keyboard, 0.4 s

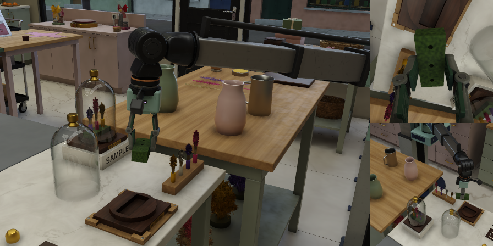R -88 367 837, -5 100 0, -100 -5 3, 35. Base. Camera 490, 1 35 94, 100 -3 0

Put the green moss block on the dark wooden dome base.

> a11 f52 s39 k1 e16 j1 x10
